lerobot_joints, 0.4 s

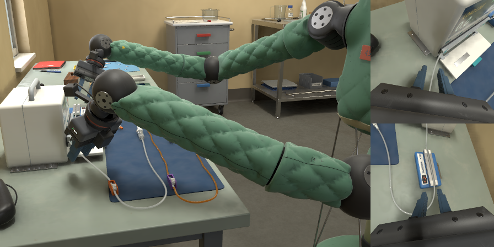R joints 26 63 -7 87 -95 75 -78, 810 -683 47, 52 36 -77, 85 -28 45, 25. L joints 62 4 -49 70 -120 74 -19, 960 -206 44, 25 -58 -78, -92 -39 0, 28. Torso joints 517. Camera 1168 620 387, -48 -81 -32, -86 51 -1
{"right_j1.pos": 26.2, "right_j2.pos": 63.3, "right_j3.pos": -7.5, "right_j4.pos": 86.9, "right_j5.pos": -95.1, "right_j6.pos": 74.6, "right_j7.pos": -78.4, "right_grip.pos": 23, "left_j1.pos": 62.4, "left_j2.pos": 4.0, "left_j3.pos": -49.3, "left_j4.pos": 70.5, "left_j5.pos": -119.8, "left_j6.pos": 73.9, "left_j7.pos": -18.5, "left_grip.pos": 25, "t1.pos": 516.5}

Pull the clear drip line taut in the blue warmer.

{"right_j1.pos": 26.6, "right_j2.pos": 62.2, "right_j3.pos": -8.6, "right_j4.pos": 85.2, "right_j5.pos": -96.0, "right_j6.pos": 73.4, "right_j7.pos": -79.9, "right_grip.pos": 23, "left_j1.pos": 62.2, "left_j2.pos": 3.8, "left_j3.pos": -49.5, "left_j4.pos": 70.4, "left_j5.pos": -120.1, "left_j6.pos": 73.6, "left_j7.pos": -18.4, "left_grip.pos": 25, "t1.pos": 516.6}
